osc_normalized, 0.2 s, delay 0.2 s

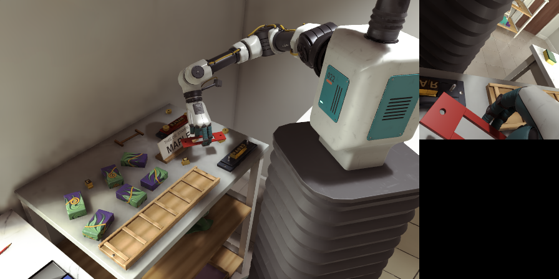R 270 -389 945, -3 -2 -100, -10 99 -1, 41, tips 15 19 124, 24 75 125, 6 75 125, -10 43 56, -22 42 51. Base. Camera 520 588 1654, -22 -79 -58, -97 24 4

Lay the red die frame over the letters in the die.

[0.000, 0.000, 0.000, 0.000, 0.000, 0.000, 0.46, 0.000, 0.000, 0.000, 0.000, 0.000, 0.000, 0.000, 0.000, 0.000, 0.000, 0.000, 0.000, 0.000, 0.000, 0.000, 0.000, 0.000, 0.000]
